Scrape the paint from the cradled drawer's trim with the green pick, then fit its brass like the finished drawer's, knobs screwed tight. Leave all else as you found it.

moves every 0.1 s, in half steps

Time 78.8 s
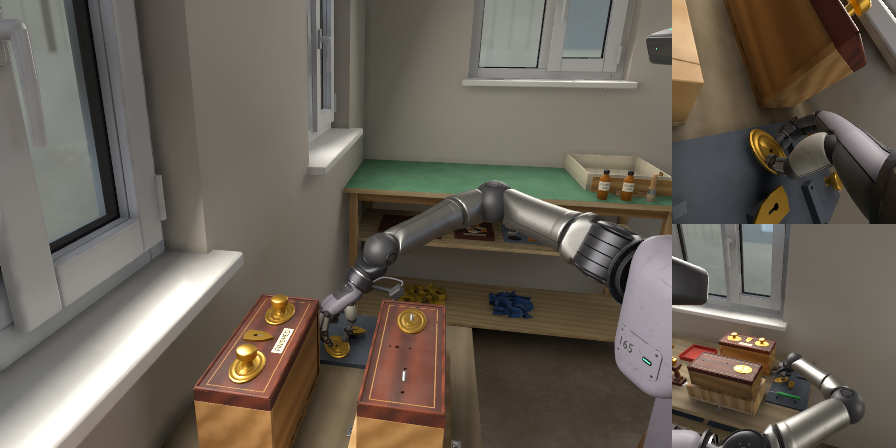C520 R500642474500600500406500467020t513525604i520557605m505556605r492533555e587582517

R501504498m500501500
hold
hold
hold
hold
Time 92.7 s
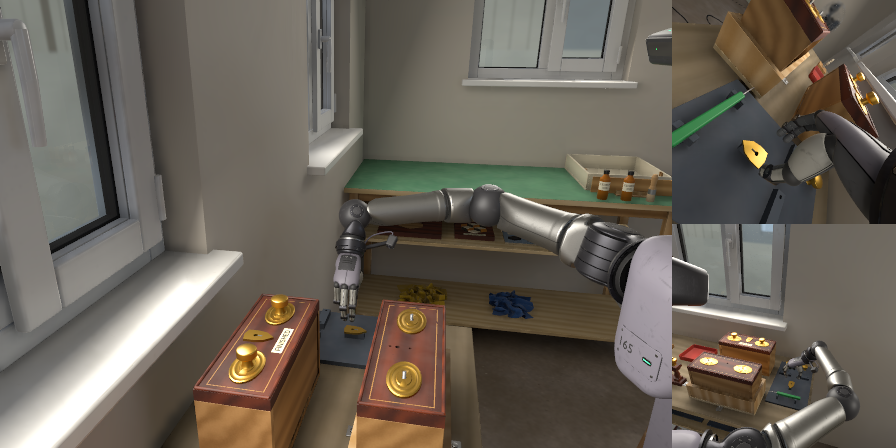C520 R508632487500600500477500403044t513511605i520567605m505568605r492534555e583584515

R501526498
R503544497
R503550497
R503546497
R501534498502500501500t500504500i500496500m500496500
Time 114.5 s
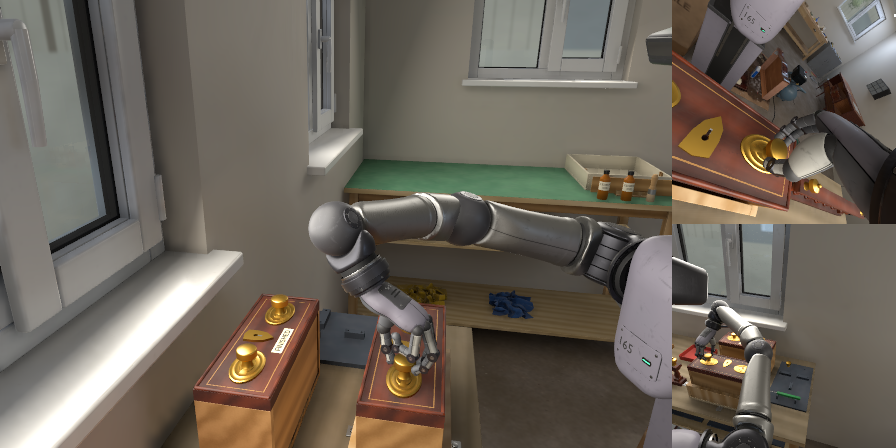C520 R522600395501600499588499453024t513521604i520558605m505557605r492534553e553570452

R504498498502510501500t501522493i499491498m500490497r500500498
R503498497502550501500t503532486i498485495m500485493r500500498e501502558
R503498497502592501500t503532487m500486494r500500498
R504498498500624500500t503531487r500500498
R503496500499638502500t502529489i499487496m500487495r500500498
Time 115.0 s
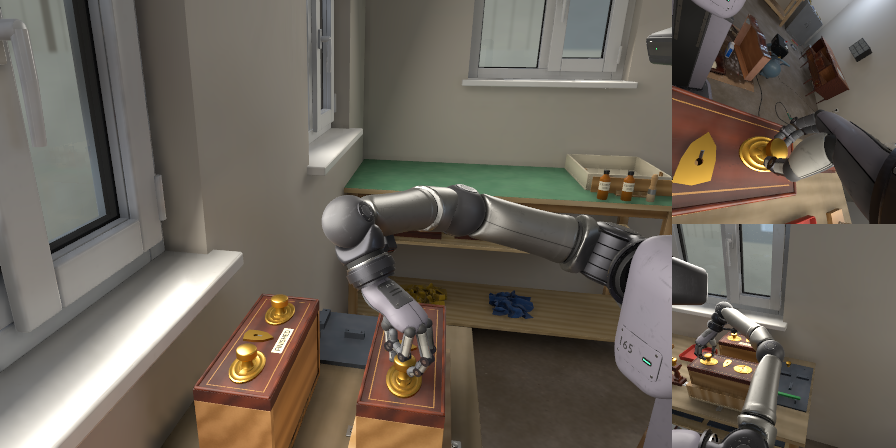C520 R522600395499600501563501423022t513522604i519557605m505556604r492534550e554569465

R504496498497642500500t501525491i499489497m500489496r500500498e542460618
R504498498497644500500t501521493i499491498m500491497r500501498
R504498498497644500500t501518495i499493499m499492498
R503498497496644499500t501514496i499495499m500494498e561406530
R503498497496642499500t501511497i499495499m500494498r500501499
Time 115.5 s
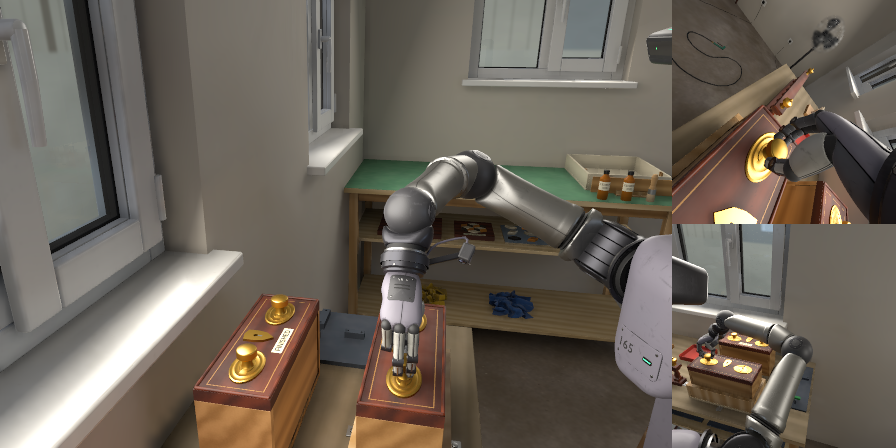C520 R523600395500600502469501405023t512521604i520557605m505557605r492535548e564556482

R503498497497640500500t501508498i499497499m500496499e564388457
R503498497497640500500
R501498498499642502500t503511498i499496499m500493498
R500498500500646503500t504516496i499492498m500490497e551420376
R500498500500646503500t505520494i499490497m500488496
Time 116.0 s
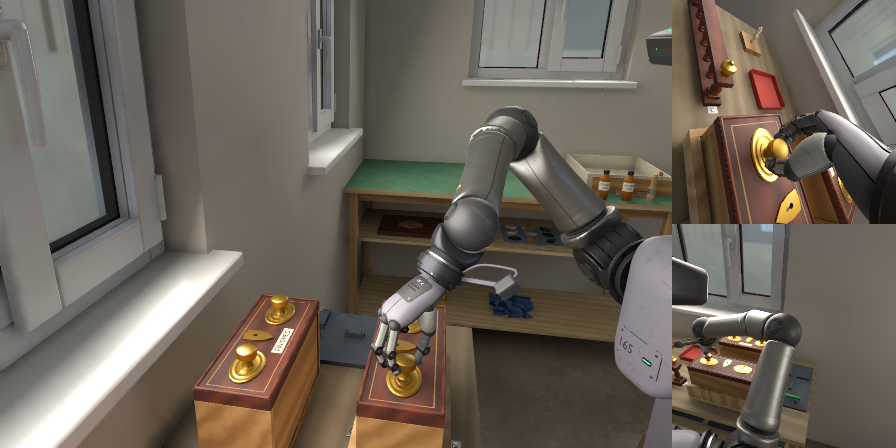C520 R523600395501600500404501472024t512522604i520558605m505558605r492536547e576535468

R500498500503648503500
R501498498502646501500t503519494m499489496e516494358
R501498498502646501500t502518495i498492498m499491497
R501498498502646501500e490536377
R503498500502644501500t501517495i498493498m500492497
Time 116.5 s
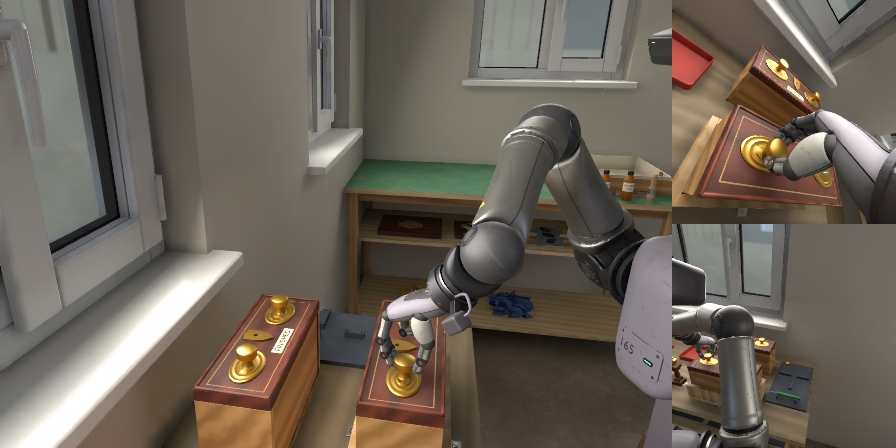C520 R522600395501600500426501568023t514521605i520557605m505557605r492536547e579534441

R504498498502628501500t501513497i499495499m500494498
R504498498502554501500t500504499i500498499m500498499e489526463
R504498498500468500500t500499500i500501500m500501500
R503498500500402500500t501498500i500502500m500502500
R504498501500370500500t500497500i500503500m500503500e519450599
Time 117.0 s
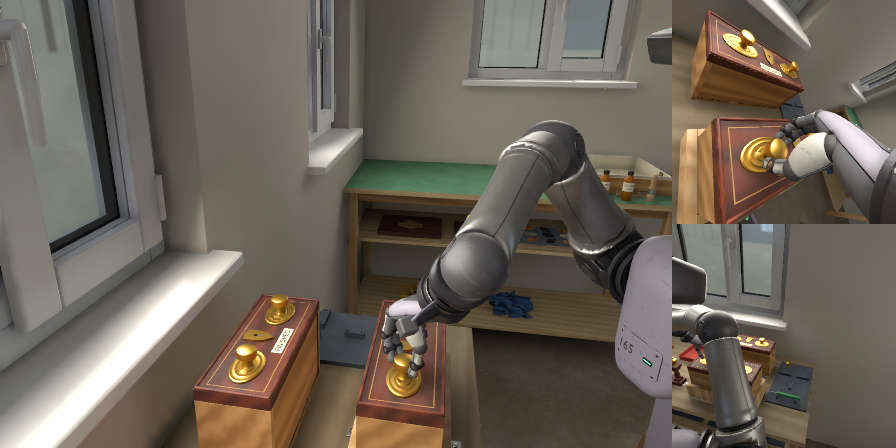C520 R522600395500600500447500585027t514519605i520558605m505558605r492536547e578536435

R504498498500358500500t500496500i500504500m500504500
R504498498500354500500t499495500i500504500m500504500r500499504e500478632
R504498498499354502500t499497500r500498505
R504498498499356502500r500498506e476522641
R504498498499356502500t499500500r500499505
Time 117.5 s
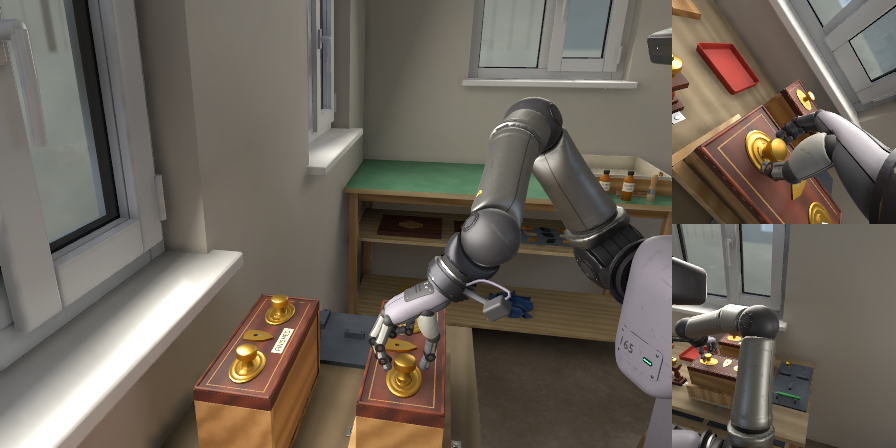C520 R523600395501600500400501501036t513515605i520563605m505563605r492534552e578532460

R503498500499356502500
R500498500499358502500e445594613
R500498500499360502500
R497498500499362502500r500500501
R497498500497362503500e437616526
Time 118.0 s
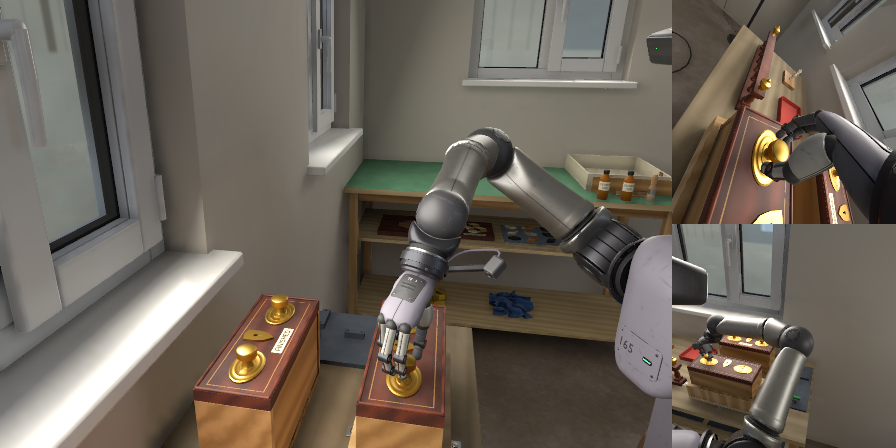C520 R523600395501600501444502417036t513515605i520563605m505563605r492534555e567550481

R497500500497360503500
R500500500497358503500
R501500498497356500500
R503498497497354500500t500504500i500498501m500498500e452552395
R504498495497354500500t500506500i500496501m500495500
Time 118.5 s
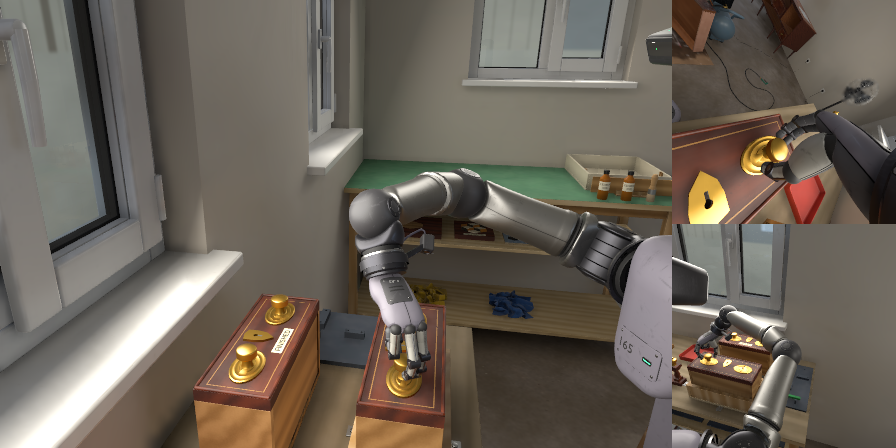C520 R522600395500600501537501407035t513515605i520563605m505563605r492534556e556566472

R503498497497356500500i500496500
R504500498498390499500t500505500i500494500m501495500
R504498498498434499500t501508498i500495499m500497499r500500499
R506498499t502522493i499489497m500491497r500500498
R504498501502490501500t503534485i498484494m499486493r500500497
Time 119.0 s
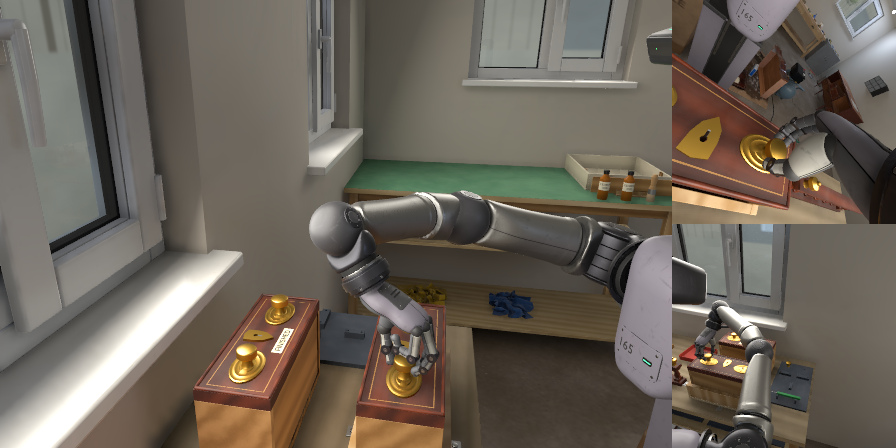C520 R522600395501600499587499451024t513521605i520557605m505557605r492534555e553570453

Rt502531487i498486495m500488494
Rt502529489i498485496m500488495r500500498
Rt502526490i498486496m500489496r500500498
R503496500502516501500t501522492i498489497m500491497r500500498
R503498500502558501500t501518494i499491497m500493498r500500498e500500565
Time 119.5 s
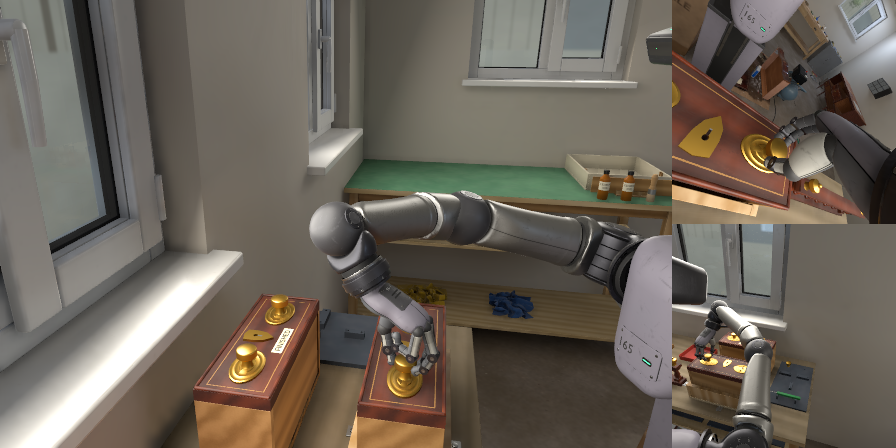C520 R522600395500600500587500451023t513522604i520557605m505557604r492534551e553569453

R503498500500598500500t500514496i499493498m500495499r500500498
R503498500499626502500t501511497i499494499m500496499r500500498
R501498498497638500500i499495499r500501498
R501498498497642500500t502510498r500501498e543458611
R501498498497644500500t502511497i499494498
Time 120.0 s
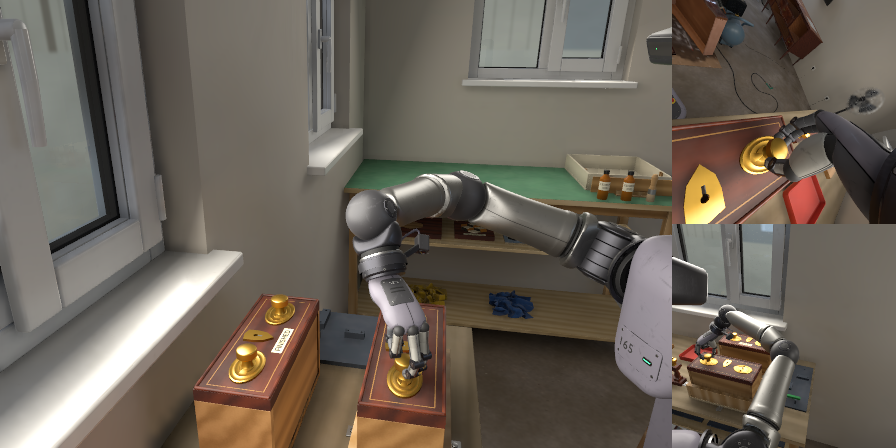C520 R522600395499600501526501403024t512521604i520558605m505558605r492534548e557565475

R503498497497644500500t502514496i499492498m500493498r500501499
R503498497497642500500t502516496i499491498e563402524
R503496497496640499500t502520494i498490498m499491497r500501499
R503496497496638499500t502521494e565386453
R501498498497640500500t503520494
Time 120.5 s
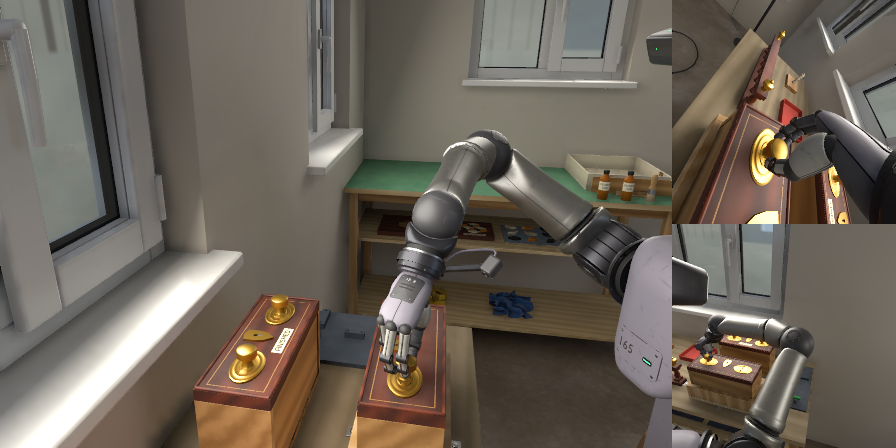C520 R523600395501600501434501425023t512521604i520557605m505557605r492536547e569546479

R501498498499642502500t503518495i499491498m500493498e560404394
R500498500500644503500t503515496i499492498m501494498
R500498500500644503500t503513496i499493498m501495498
R500496500500646503500t503512497i499494498e529472361
R501496498500646503500t502511497
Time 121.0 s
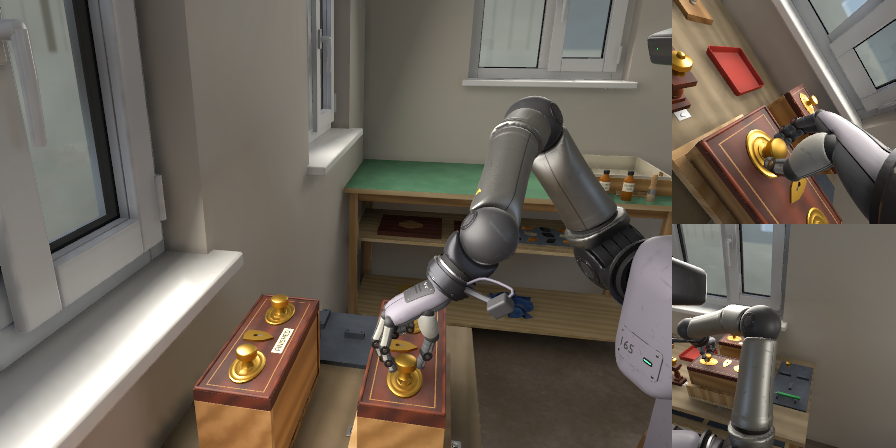C520 R523600395501600500401501514024t513521604i520557605m506557605r492536547e580531455

R501498498500644503500t502514497e501520371
R501498498502642501500t502517495i499492498m499493498
R504498498502642501500t503519495i499491498
R504498498502616501500t502513497i499494499m500495499
R504498498500536500500t500503500i500499500m501499500e492516475
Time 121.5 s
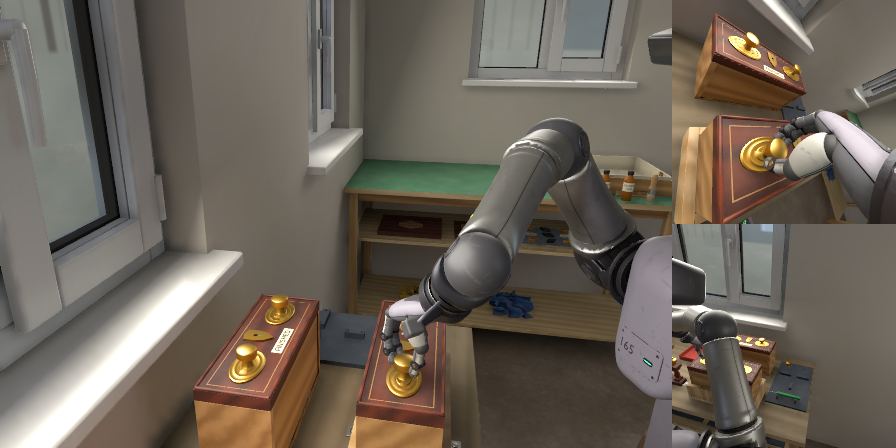C520 R522600395500600500457500590024t512521604i520557605m505557605r492536547e578538431

R503498500500452500500t500498500i500501500m501501500
R503498500500394500500t500497500i500502500m500502500e516454581
R503498500500368500500t500496500i500504500m500504500
R504498498500358500500t500496500i500505500m500505500
R504498498500356500500i500503500m500503500r500499501e497484632
